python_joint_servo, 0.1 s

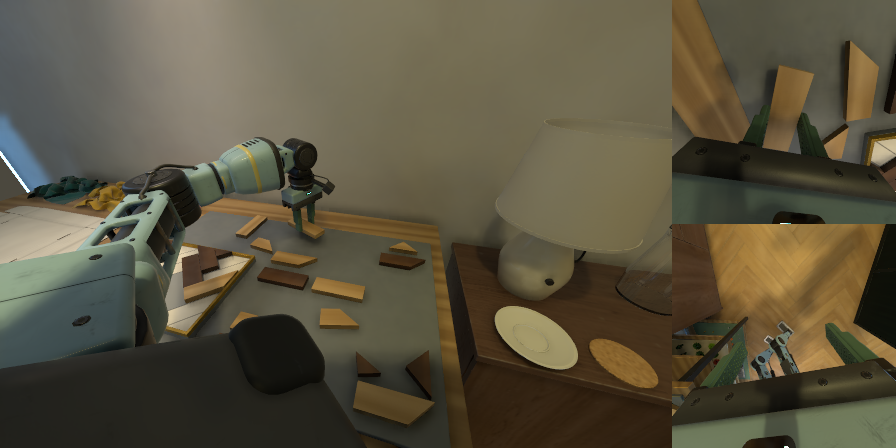R joints 147 96 -93 139 -73 108 -100, 287 -401 148, 1 -1 -100, -57 -82 0, 110. L joints 110 81 -77 77 88 -94 -80, 451 630 64, 0 0 -100, -97 -25 0, 38. Torso joints 384. Base. Head 55 32. Camera 174 73 448, 49 69 -53, 82 -57 0
right.servo_j([2.571, 1.683, -1.629, 2.430, -1.279, 1.893, -1.738])
right.gripper.move(0.110)
left.servo_j([1.925, 1.422, -1.344, 1.349, 1.533, -1.644, -1.391])
left.gripper.move(0.038)
torso.move(0.384)
base.move(0.000, 0.000, 0.000)
head.move(0.961, 0.559)

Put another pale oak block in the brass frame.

left.servo_j([1.910, 1.533, -1.326, 1.461, 1.556, -1.651, -1.274])
left.gripper.move(0.028)
head.move(0.959, 0.559)
